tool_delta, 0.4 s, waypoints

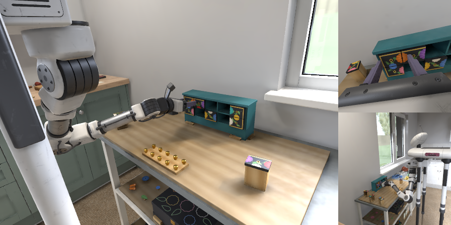R 64 288 858, 71 17 69, 70 -2 -71, 67. Base. Camera 427, -3 36 93, 100 8 0

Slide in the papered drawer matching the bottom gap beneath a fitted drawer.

R529450482495476456509 B500500500
